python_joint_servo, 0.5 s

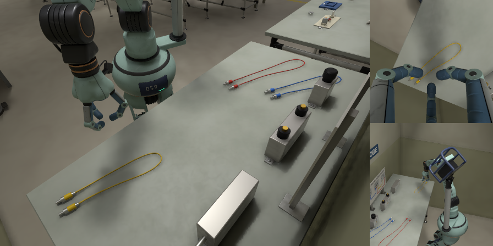R joints 28 21 93 4 54 -55, 458 -244 1029, 7 -4 -100, 91 42 4, 27, tips 0 -26 133, 17 10 131, -17 10 131. Torso joints 269. Camera 941 -205 1430, -66 26 -71, 42 90 -6
arm.servo_j([0.487, 0.360, 1.628, 0.076, 0.950, -0.954])
arm.gripper.move(0.027)
arm.move_thumb(0.000, -0.026, 0.133)
arm.move_index(0.017, 0.010, 0.131)
arm.move_middle(-0.017, 0.010, 0.131)
torso.move(0.269)

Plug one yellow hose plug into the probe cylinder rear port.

arm.servo_j([0.515, 0.492, 1.502, 0.031, 0.918, -0.568])
arm.gripper.move(0.030)
arm.move_thumb(0.000, -0.023, 0.133)
arm.move_index(0.020, 0.011, 0.132)
arm.move_middle(-0.020, 0.011, 0.132)
